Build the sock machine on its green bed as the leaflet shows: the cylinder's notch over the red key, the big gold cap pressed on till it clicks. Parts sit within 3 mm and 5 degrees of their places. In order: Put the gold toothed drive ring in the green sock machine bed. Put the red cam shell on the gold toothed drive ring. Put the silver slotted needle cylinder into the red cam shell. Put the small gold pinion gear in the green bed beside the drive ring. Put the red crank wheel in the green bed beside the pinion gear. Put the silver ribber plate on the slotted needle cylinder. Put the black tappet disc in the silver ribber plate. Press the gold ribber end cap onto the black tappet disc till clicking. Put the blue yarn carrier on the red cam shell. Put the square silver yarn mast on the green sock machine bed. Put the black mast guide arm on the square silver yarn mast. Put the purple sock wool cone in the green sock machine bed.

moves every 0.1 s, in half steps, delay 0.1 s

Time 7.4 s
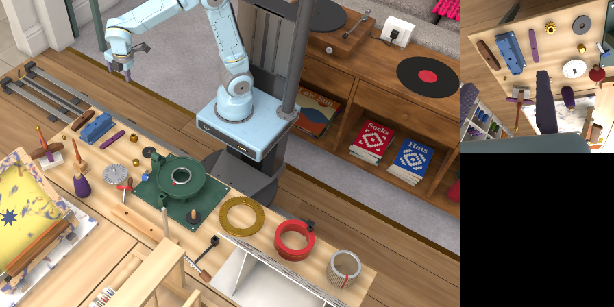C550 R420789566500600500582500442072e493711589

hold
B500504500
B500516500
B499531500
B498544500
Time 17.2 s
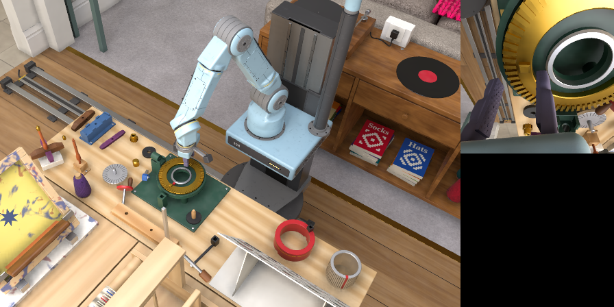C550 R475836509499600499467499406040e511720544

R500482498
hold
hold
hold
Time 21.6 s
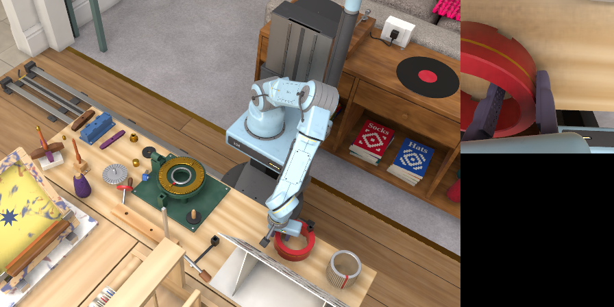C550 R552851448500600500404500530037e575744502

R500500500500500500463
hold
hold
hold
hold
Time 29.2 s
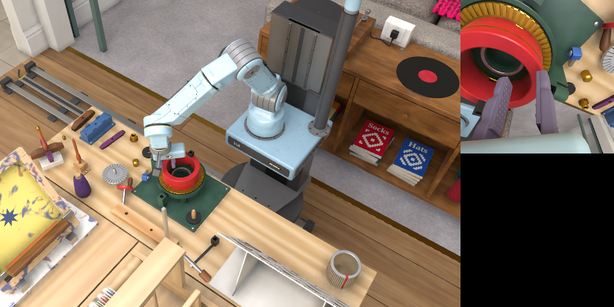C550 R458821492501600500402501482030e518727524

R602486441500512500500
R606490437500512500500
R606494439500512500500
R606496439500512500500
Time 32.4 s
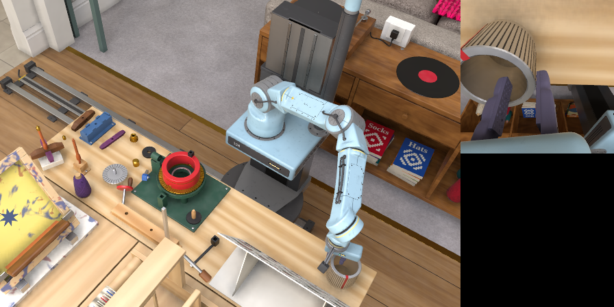C550 R592835419500600500406500533030e599766499

R506526498
R504514500
R500504500
hold
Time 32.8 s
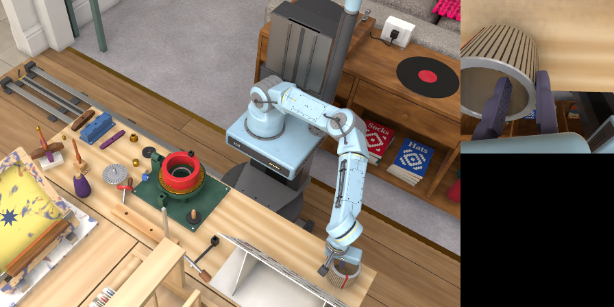C550 R593840419500600500406500533030e601769498

R500500500500500500470
hold
hold
hold
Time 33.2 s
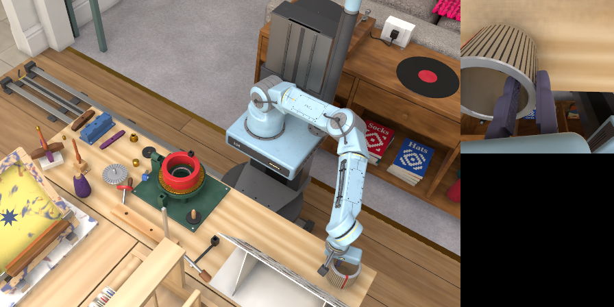C550 R593840419500600500406501533014e601769498

hold
hold
hold
hold
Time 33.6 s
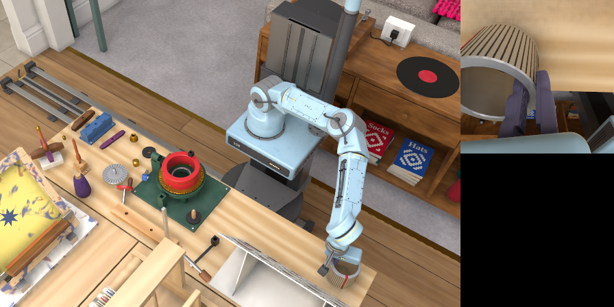C550 R593840419500600500406501533010e601769498

R498480500
R494460502500502500500
R475442517498504498500
R451434535498506496500
R426434550500510498500
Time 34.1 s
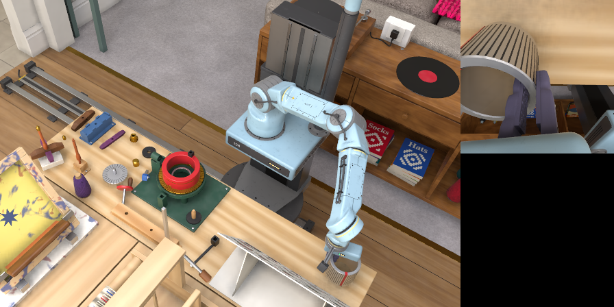C550 R590833421500600500406500534010e600765500

R414440559500512498500
R408450565500512498500
R404454567498512498500
R402460567498510498500
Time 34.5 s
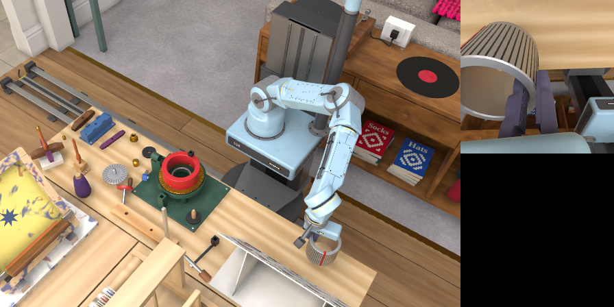C550 R573821433500600500409500541010e596749508

R402464569500510498500
R400468569500512498500
R398468569500512498500
R400470569500512498500
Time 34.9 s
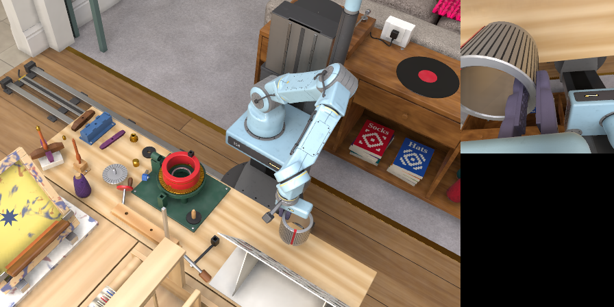C550 R552814447500600500412500548010e588737515

R400474569498512500500
R400476571498510500500
R400476571500510498500
R400478569500512498500
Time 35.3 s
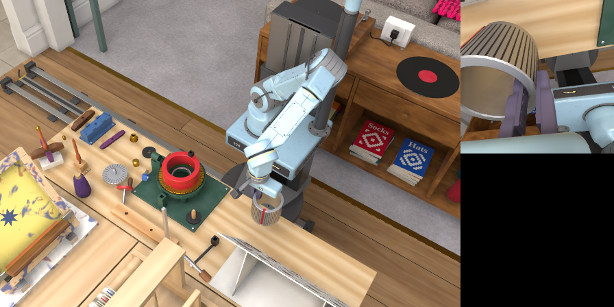C550 R530809462500600500417500555010e579729521

R398480569498512498500
R400482569498510498500
R398484571498510498500
R400484571498512500500
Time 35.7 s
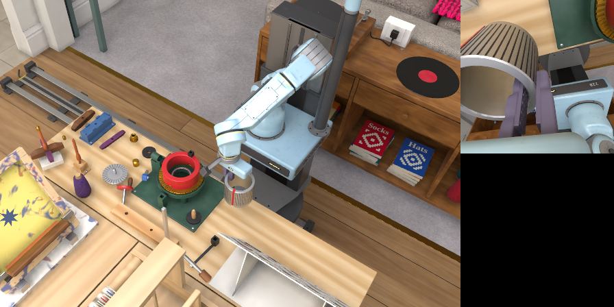C550 R508806477500600500421500562010e567724524

R400486569500512500500
R400490569500512498500
R400494569498512498500
R402496571498512500500
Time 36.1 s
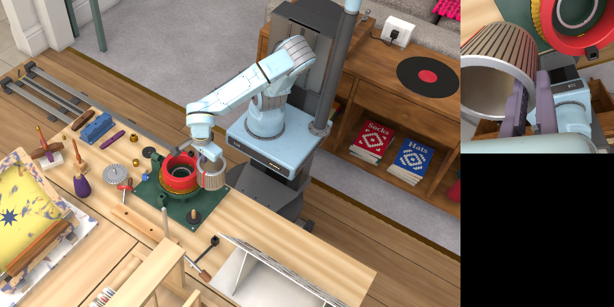C550 R486804492500600500427500568010e554722524

R406500565498510500500
R424506552498508498500
R449508537500508498500
R475504517500504500500
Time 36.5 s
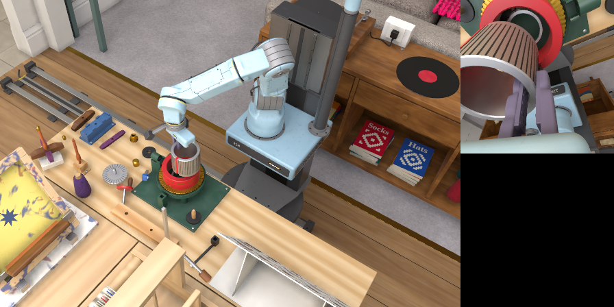C550 R466805505501600499432501574010e540723522

R494498504
hold
hold
R500506498496498498500
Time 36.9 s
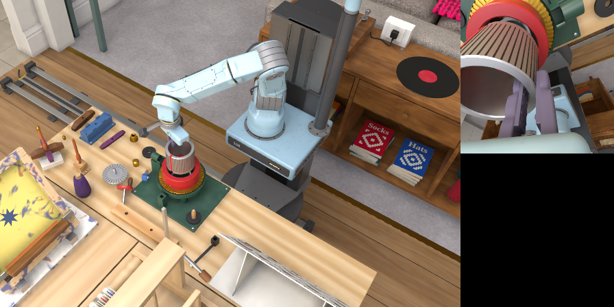C550 R463806508500600500434500575010e538724521

R500514498494496496500
R500520500
R502520500
R502526500
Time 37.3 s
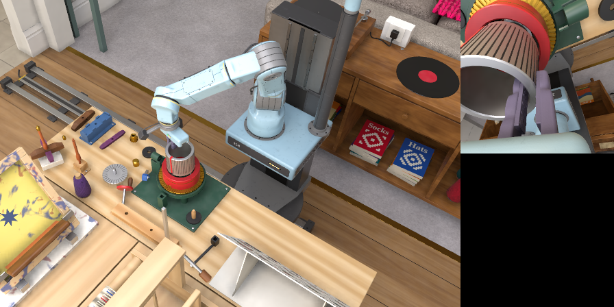C550 R463809508501600498432502574010e536725520

R500534500
R500538500
R502536500
R502528500
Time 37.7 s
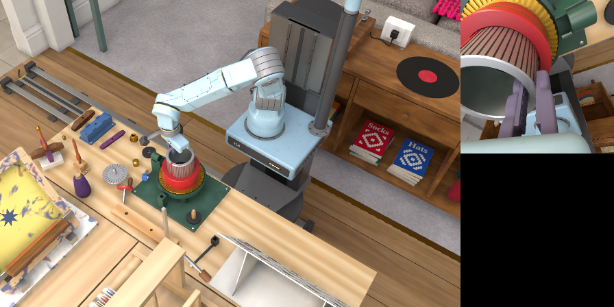C550 R463817508501600498432502574010e534728517

R502522500
R500516500
R500514500
hold
